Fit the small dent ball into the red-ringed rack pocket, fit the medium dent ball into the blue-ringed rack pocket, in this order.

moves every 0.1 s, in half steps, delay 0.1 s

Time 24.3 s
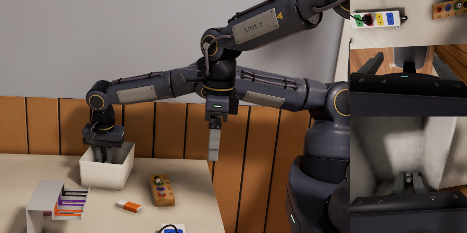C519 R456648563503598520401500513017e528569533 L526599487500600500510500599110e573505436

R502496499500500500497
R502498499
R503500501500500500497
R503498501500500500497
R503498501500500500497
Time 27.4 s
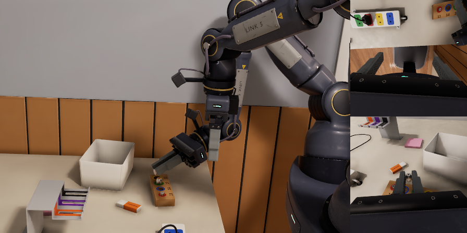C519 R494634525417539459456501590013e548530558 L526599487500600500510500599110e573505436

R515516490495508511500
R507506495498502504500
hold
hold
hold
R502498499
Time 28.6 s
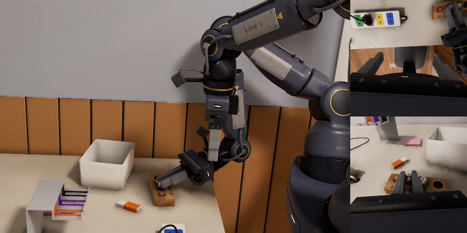C519 R496641524413531462460500592013e537545555 L526599487500600500510500599110e573505436

R503504501499500503497
R503502501501500502497
R502500499500500500497
R502498499
hold
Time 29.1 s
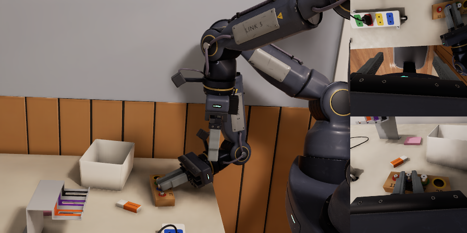C519 R496642523413531462460500592013e535547555 L526599487500600500510500599110e573505436

R503500501500500500510
R502498499500500500507
hold
R502498499
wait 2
R501496502
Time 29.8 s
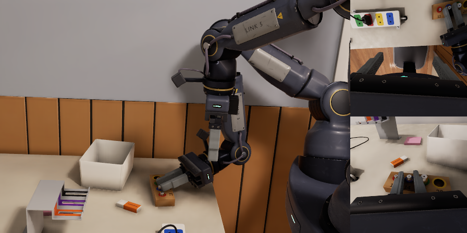C519 R497642523413531462460500592020e535547555 L526599487500600500510500599110e573505436

R501490502
R502482499500500500506
R502474499
R502474499
hold
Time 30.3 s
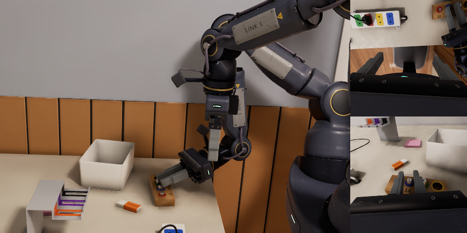C519 R496638524413531462460500592024e537544556 L526599487500600500510500599110e573505436

R502494499
hold
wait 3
R509476503506500488540
R516450506512500475540e578394490
R525426507517500464540e625356474
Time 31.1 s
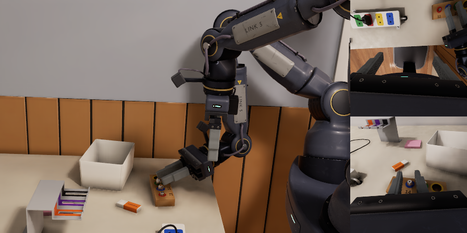C519 R497635524414534463460500592026e541538556 L525599487500600500510500599110e573505436

R527418508518500459540e660358474
R527418511518500459540e663388499
R522434511515500465527e631434524
R514458510511502478500
hold
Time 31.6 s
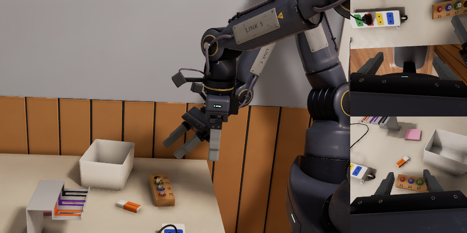C519 R503616526430565469460500592068e577508554 L526599487500600500510500599110e573505436

hold
hold
R502498499
hold
hold
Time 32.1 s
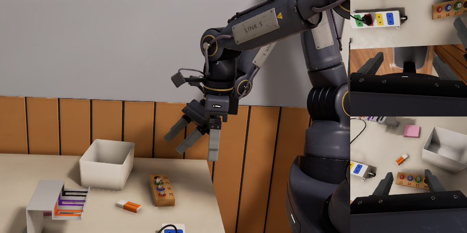C519 R503614527433568471461500592070e581507555 L526599487500600500510500599110e573505436

hold
hold
hold
hold
hold
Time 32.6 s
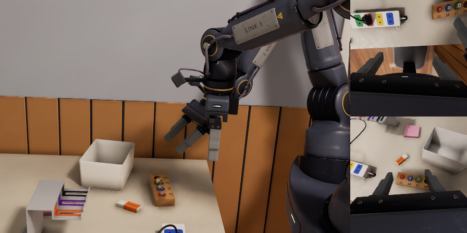C519 R503614526433568471461500592070e581507555 L526599487500600500510500599110e573505436

done
